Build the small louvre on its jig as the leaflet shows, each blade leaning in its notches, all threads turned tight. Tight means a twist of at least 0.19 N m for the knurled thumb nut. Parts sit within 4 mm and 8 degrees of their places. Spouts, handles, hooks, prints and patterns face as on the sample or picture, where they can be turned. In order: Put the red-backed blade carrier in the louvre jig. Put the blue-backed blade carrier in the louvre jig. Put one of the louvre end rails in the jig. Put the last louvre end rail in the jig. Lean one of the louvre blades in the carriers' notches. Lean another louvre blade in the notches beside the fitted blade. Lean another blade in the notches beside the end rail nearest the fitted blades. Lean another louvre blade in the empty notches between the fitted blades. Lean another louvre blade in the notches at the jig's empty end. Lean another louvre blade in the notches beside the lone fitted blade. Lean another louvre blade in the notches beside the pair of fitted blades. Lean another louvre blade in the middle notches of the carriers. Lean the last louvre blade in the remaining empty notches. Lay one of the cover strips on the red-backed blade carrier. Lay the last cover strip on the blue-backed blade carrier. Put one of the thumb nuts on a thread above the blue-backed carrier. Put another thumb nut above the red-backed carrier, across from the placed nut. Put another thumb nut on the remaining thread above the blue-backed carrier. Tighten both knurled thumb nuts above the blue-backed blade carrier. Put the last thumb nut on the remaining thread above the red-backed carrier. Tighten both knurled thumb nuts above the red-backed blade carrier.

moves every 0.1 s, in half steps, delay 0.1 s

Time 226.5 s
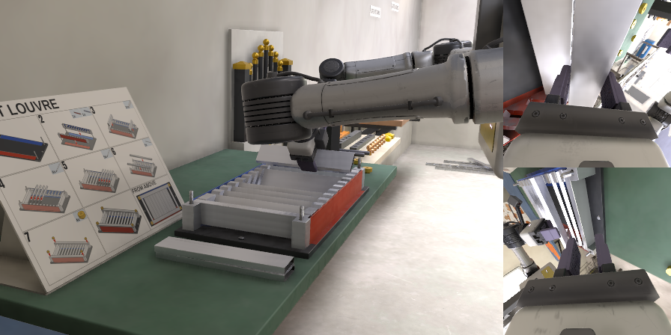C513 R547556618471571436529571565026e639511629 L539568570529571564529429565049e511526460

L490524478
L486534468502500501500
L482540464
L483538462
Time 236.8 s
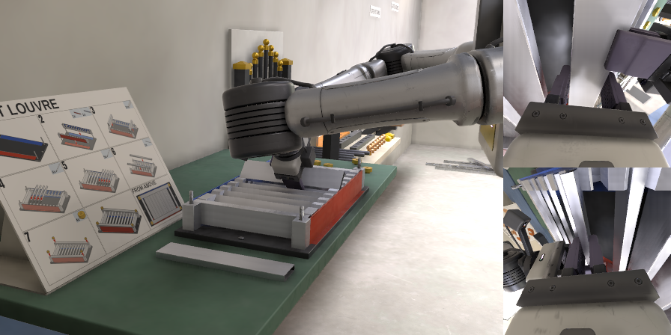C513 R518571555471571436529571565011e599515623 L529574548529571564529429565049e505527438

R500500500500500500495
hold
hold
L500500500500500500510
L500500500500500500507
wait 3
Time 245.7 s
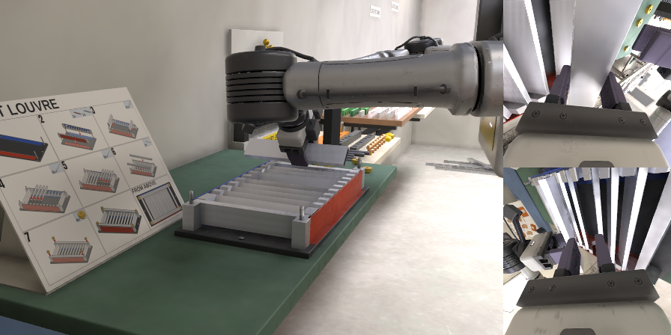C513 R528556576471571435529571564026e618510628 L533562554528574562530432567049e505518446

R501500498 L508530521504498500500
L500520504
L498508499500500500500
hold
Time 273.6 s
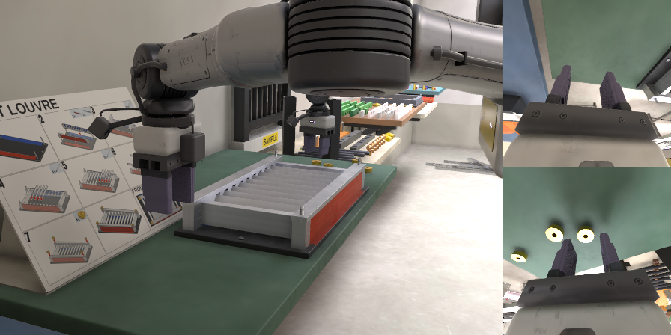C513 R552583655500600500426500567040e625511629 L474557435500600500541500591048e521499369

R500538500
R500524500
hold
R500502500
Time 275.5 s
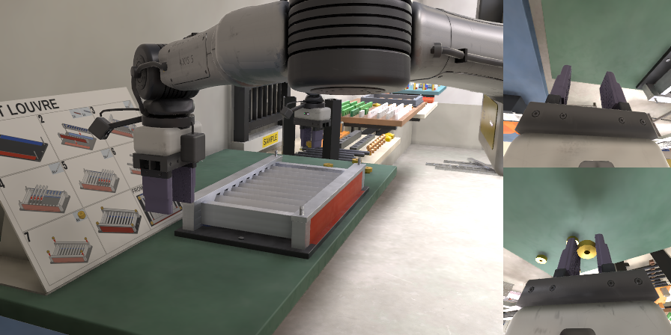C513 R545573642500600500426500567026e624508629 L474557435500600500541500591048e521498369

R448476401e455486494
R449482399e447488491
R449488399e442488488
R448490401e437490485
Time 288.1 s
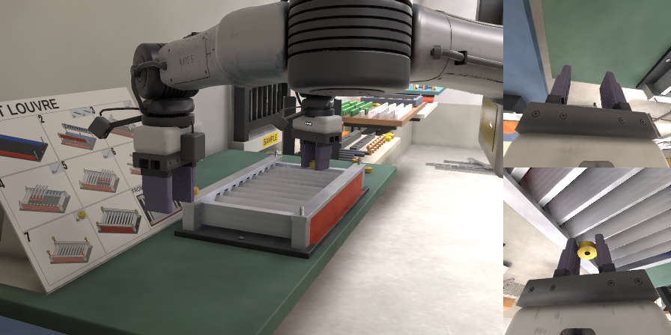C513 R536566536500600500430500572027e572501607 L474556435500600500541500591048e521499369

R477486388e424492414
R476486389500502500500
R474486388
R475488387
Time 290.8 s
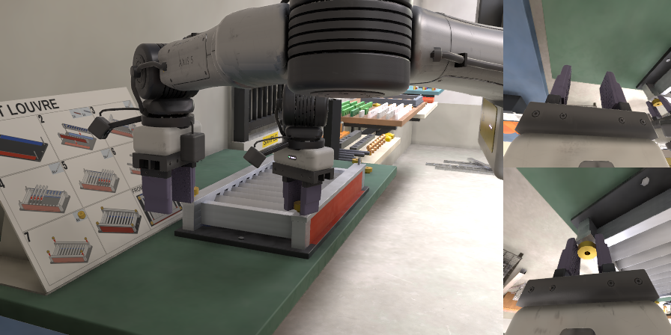C513 R524572480500600500432500573027e540507558 L474557434500600500541500591048e521499369

hold
hold
hold
R498490499
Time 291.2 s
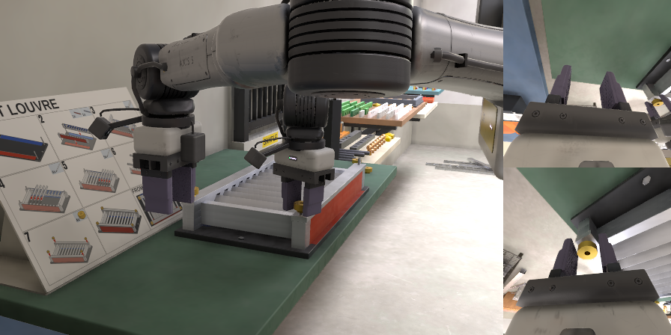C513 R524572480500600500432500573036e540507558 L474557435500600500541500591048e521499369

R500472500
R506456518500500500509
R515448549500502500500
R525454578500506500500
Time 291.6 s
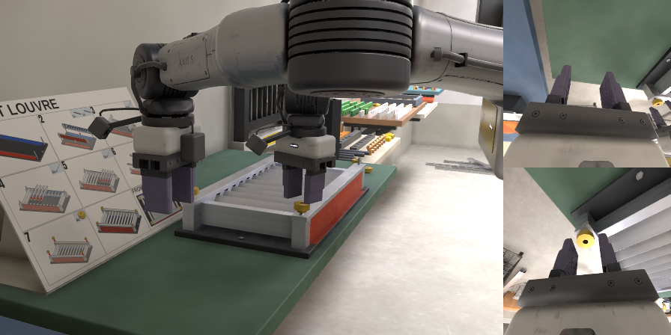C513 R525566482500600500432500573036e541504560 L474557434500600500541500591048e521499369

R531474599500508500500e539474594
R536492606500510500500e548484602
R537504609501512498500e556494604
R539508610501514498500e564500602
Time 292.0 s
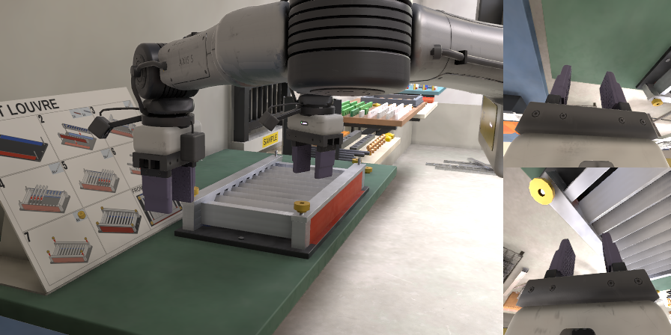C513 R531561503499600500437500577045e549498579 L474557435500600500541500591048e521499369

R537506609501514498500e570500596
R536506611500512500500e580502593
R536508611500512500500e587504588
R537508609500512500500e595506583
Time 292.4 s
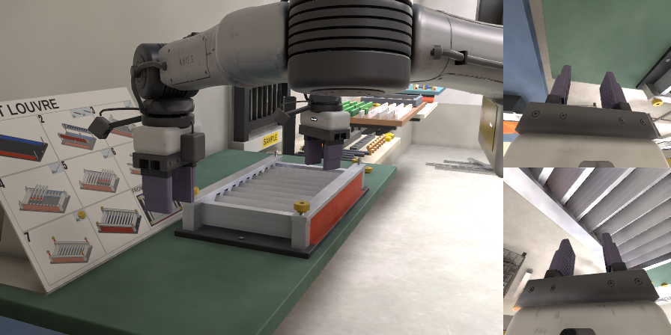C513 R539562527499600500444500583045e564499600 L474557435500600500541500591048e521499369

R537506609501512498500e601506577
R537506609501514498500e610508574
R537508609501514498500e613510564
R537508609500512500500e616512552
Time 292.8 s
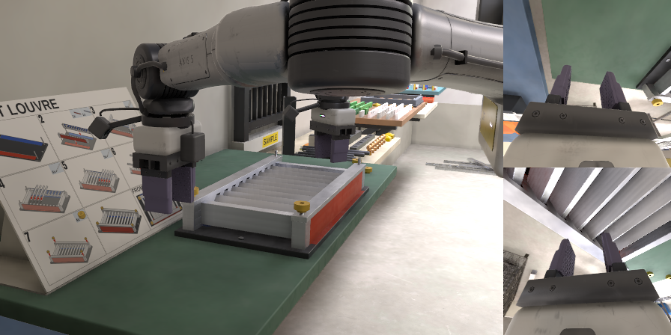C513 R547564550500600500453500588045e586500617 L474557435500600500541500591048e521499369

R537506609500512500500e620514545
R536506611502512501500e618514534
R536506611503514499500
R537506609501514498500
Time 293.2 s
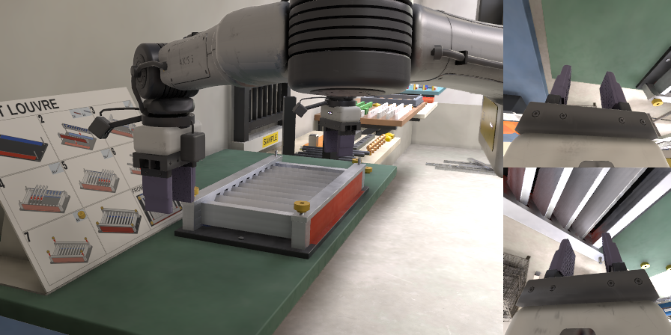C513 R555565573499600500461500592045e611503627 L474557435500600500541500591048e521499369

R537506609500512500500
R537506609500512500500
R537508609501514498500
R537508609501514498500
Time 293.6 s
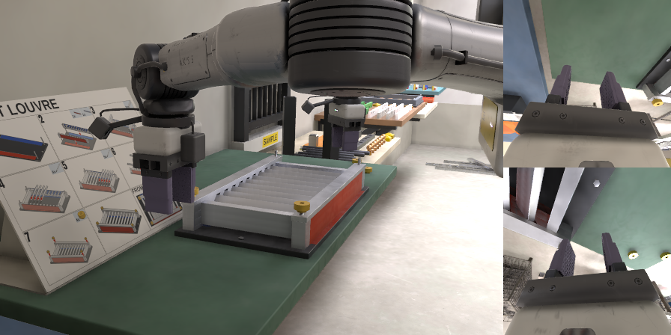C513 R563566597500600499470501595045e634507629 L474557435500600500541500591048e521499369

R535506608502512501500
R536506611502512501500
R536506611502512501500
R537506609500514500500
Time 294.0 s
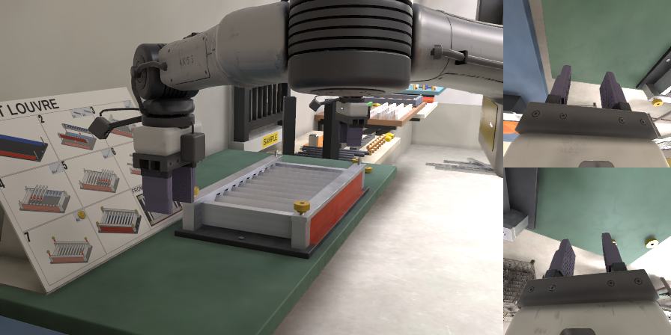C513 R570568620500600500479500598045e650510628 L474557434500600500541500591048e521499369

R535506608500514500500
R534508610503512499500
R534514610503512499500
R533524604500510500500
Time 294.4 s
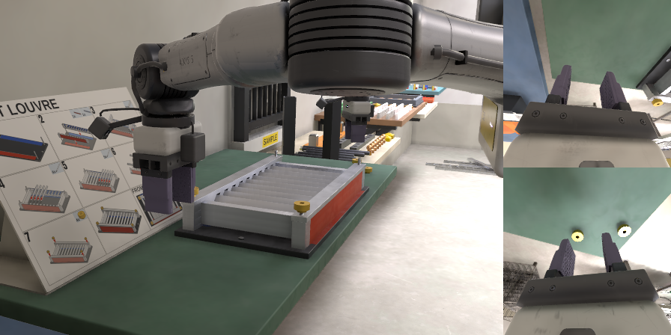C513 R578570643500600500488500599045e657511626 L474557435500600500541500591048e521499369

R530538593500508500500
R521544569
R510542537502502501500
R500530512
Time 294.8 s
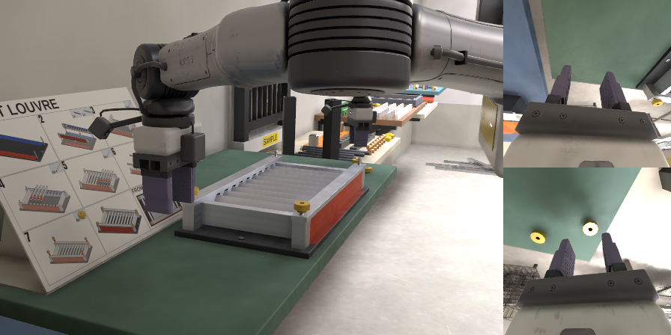C513 R584577661500600499493501600045e656511626 L474557435500600500541500591048e521499369

R499514502
hold
hold
hold
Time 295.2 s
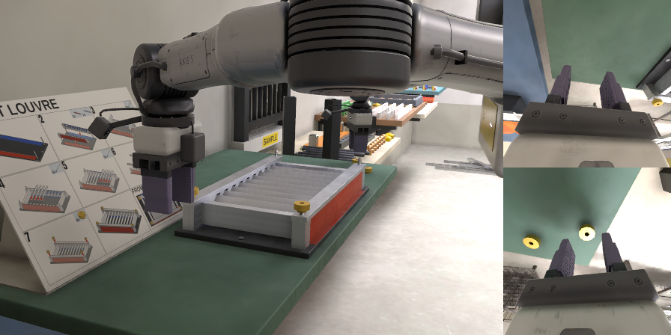C513 R584580661500600500493500600045e654512626 L474557435500600500541500591048e521499369

R498514499500502500500
R497528501
R498540499501502498500
R500546500500502500489
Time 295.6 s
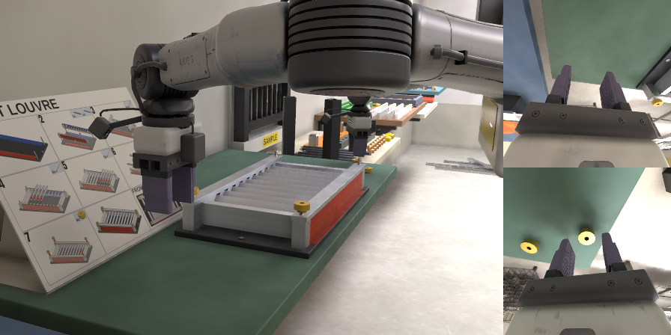C513 R584584662500600500494500600045e653512627 L474557435500600500541500591048e521499369

R500538500
R500524500500500500500
R500510500
hold
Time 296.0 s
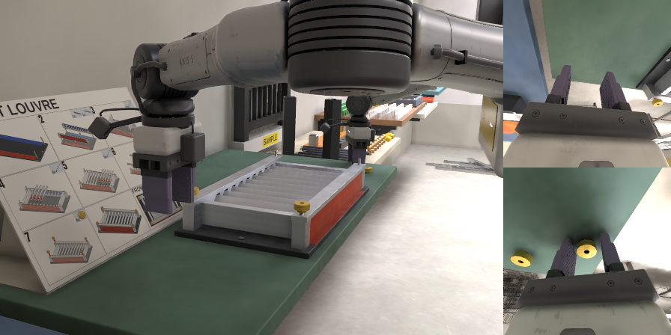C513 R584591661500600500495500600037e651513627 L474557435500600500541500591048e521499369

hold
R500500500500500500485
hold
hold
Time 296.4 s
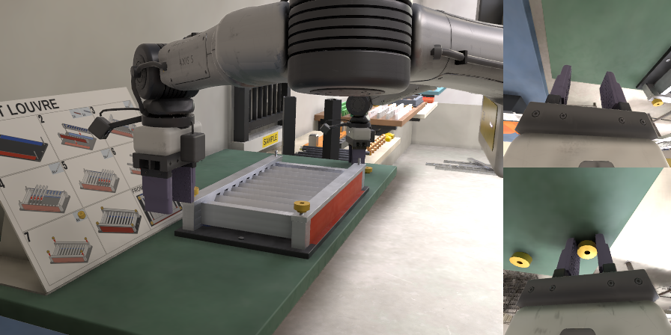C513 R584591662500600500495500600028e651513627 L474557435500600500541500591048e521499369

hold
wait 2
R498482499500498500500 L501500514499496502496
R492466493500490500500 L499502532499488502500
R472452476500462500500 L500502561500464500500
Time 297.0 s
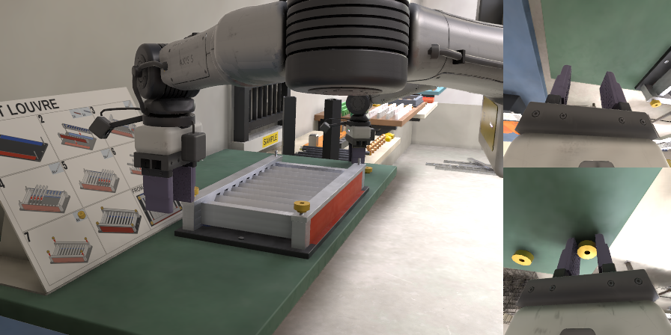C513 R583589661500600500493500600027e651512627 L474557436500600500539500592048e520499369

R447450456500430500500 L501504583501438498500
R430456441500408500500 L500504596500420500500e461492572
R424468436500396500500 L499504602500412500500e462484582
R424474433500392500500 L501502603500410500500
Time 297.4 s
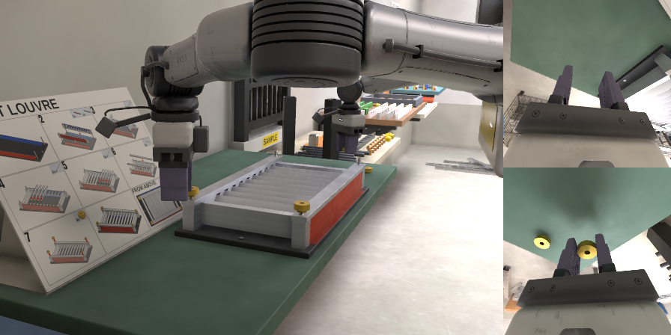C513 R572579651500600500443500582027e649512628 L474558454500600500493500600044e513498381

R424474433500392500500 L501502603502408501500
R424474433500394500500e439490508 L501504603501408503500
R424474433498394499500e433488506 L500504605500408500500
R421474433497392501500e432488501 L500504605500408500500
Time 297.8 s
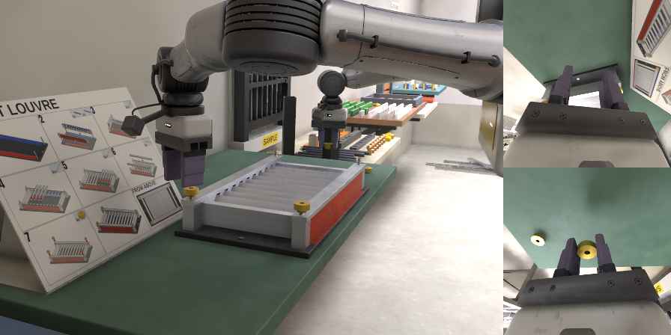C513 R556574637500600501402500517027e637511629 L474558476500600500432500574044e506496400

R424476433499392502500e431492498 L501506603500410500500
R424474433500392500500e428492496 L503510595502420501500
R424476433500392500500e424488491 L503518584502432501500
R424474433500392500500 L500522554500458500500
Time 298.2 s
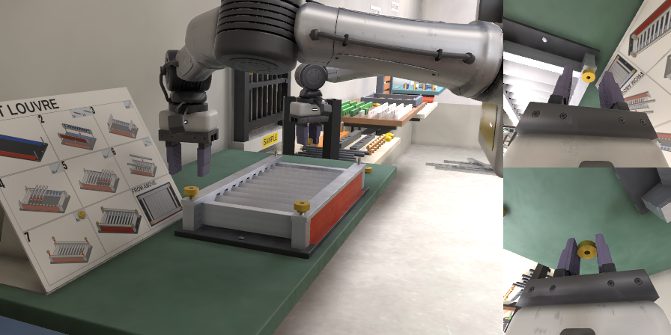C513 R540568623500600500419500442027e622509629 L474560497500600500402500521044e503496421

R424474433500394500500 L500522528500482500500
R425480431500406500500 L500516507
R431490437499422502500
R453504458499452502500
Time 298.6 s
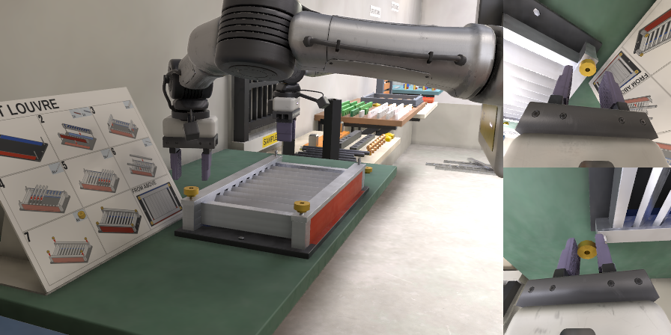C513 R524564608500600500478500402027e605507625 L474564503500600500400500507044e503499429

R478518482e471498490
R496518495500498500500e490500497
R500506500500500500500
hold
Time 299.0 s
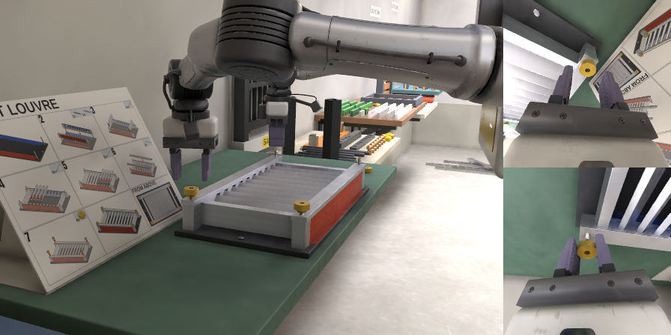C513 R519566604500600500492500400027e598507623 L474564503500600500400500508044e503499429

hold
R500500500
L500500500
hold
R500500500
hold
R502500501
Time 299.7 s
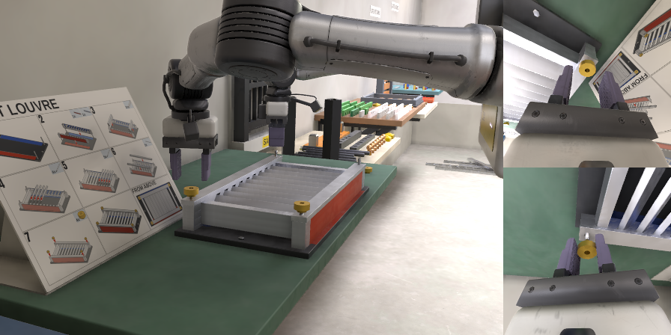C513 R519566604500600500492500400027e598507623 L474564503500600500400500508044e503499429

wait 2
R500506500 L500510500
R500514500 L498520499
R501522498 L500530500
R501524498 L500534500500500500490
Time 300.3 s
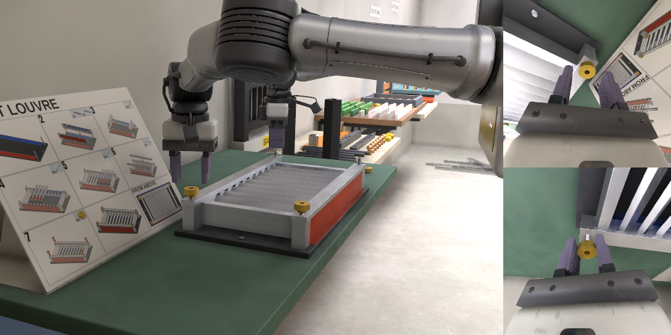C513 R519568604500600500492500400027e598508623 L474566503500600500400500508044e503500429

R500520500 L501528498
R500514500 L501518498
L500508500
hold
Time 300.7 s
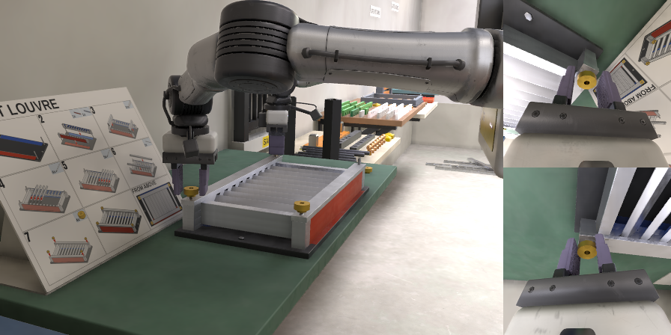C513 R519572604500600500492500400027e597509623 L474571502500600500400500508034e503503429

hold
L500500500500500500482
hold
hold
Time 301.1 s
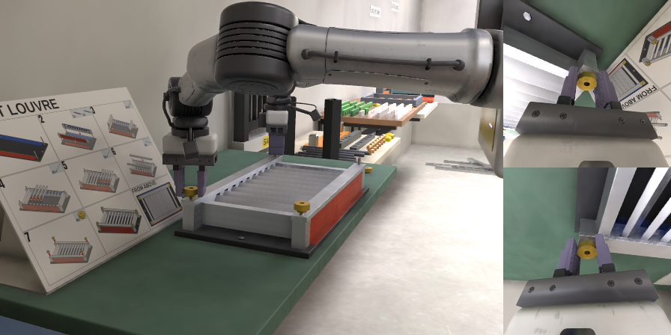C513 R519572604500600500492500400027e597509623 L474572503500600500400500508028e503503429

hold
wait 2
R500504500500544500500 L500500500500544500500e501496498
R500504500500590500500 L500500500500590500500
R500504500500610500500 L500500500500610500500
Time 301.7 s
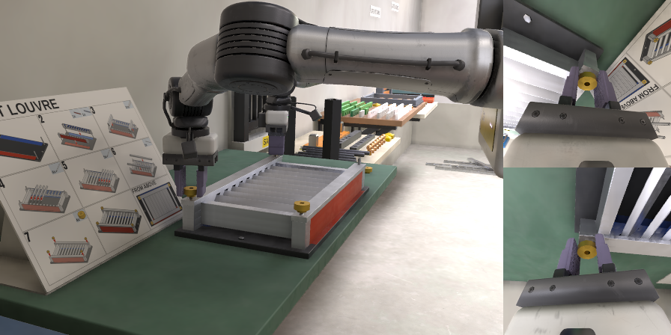C513 R519572604500600500481500402027e597509623 L474572503500600500402500519027e503503429

R500504500500610500500e499500502 L500500500500612500500e500506496
R500504500500612500500 L499500502500612500500
R500504500500612500500 L499500502500612500500
R500504500500612500500e498498499 L499500502502612501500e500504496
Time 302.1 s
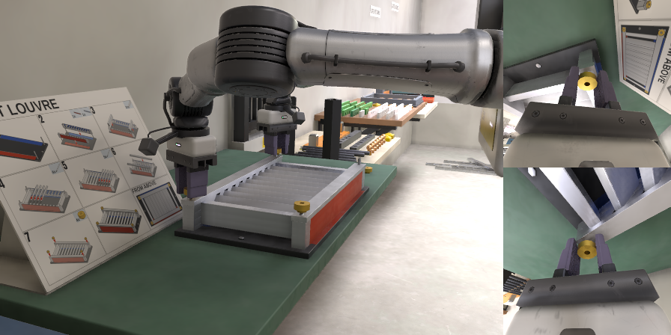C513 R519572604500600500416500445027e597509623 L474572503500600500446500584027e502505429

R500504500500612500500 L499500502502610501500
R500504500500612500500 L499500502500610500500
R500504500500612500500 L499500502500612500500e500506500
R499504502500612500500e496498500 L499500502502612501500
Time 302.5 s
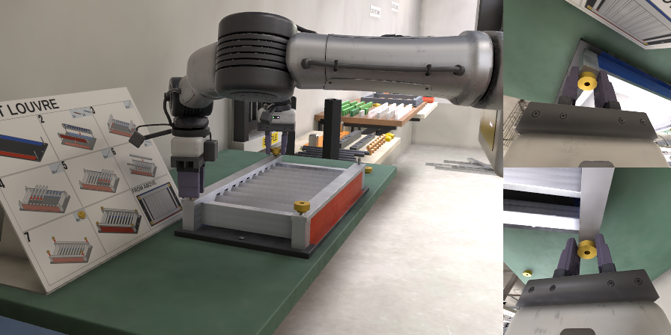C513 R519572604500600500403500523027e597509623 L474572503500600500524500597027e502506429

R499504502500612500500 L499500502500612500500
R499504502500612500500 L499500502500612500500
R499504502500612500500e499498502 L499500502500612500500e501506498
R499504502500612500500 L501500503500612500500
